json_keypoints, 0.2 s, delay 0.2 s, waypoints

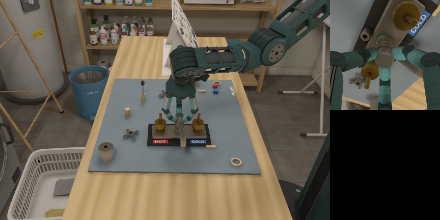R 525 260 96, 0 0 -100, -24 97 0, 23, tips 0 -21 151, 17 10 151, -16 9 151. Base. Camera 390 1001 680, 19 -78 -60, -97 -25 1
{"arm": {"points": [525.4, 260.3, 216.2, 530.7, 239.3, 96.3, 520.3, 280.9, 96.2], "thumb": [0.0, -21.1, 150.9], "index": [17.1, 9.9, 151.4], "middle": [-15.8, 9.1, 150.9]}, "base": [0.0, 0.0, 0.000]}

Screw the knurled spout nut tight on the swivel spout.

{"arm": {"points": [524.6, 259.1, 217.8, 541.0, 245.1, 97.8, 507.9, 273.1, 97.8], "thumb": [0.0, -22.0, 150.9], "index": [18.0, 9.8, 151.3], "middle": [-16.7, 9.1, 150.8]}}
